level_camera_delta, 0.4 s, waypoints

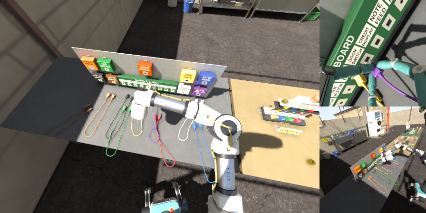R -51 662 460, 14 61 78, -10 79 -60, 8, tips 0 -4 198, 13 7 199, -12 7 199. Base. Camera 750, 0 89 46, 100 0 0

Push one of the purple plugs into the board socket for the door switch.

R502503508500499502501t500508497i473492489m527492489 B500500500
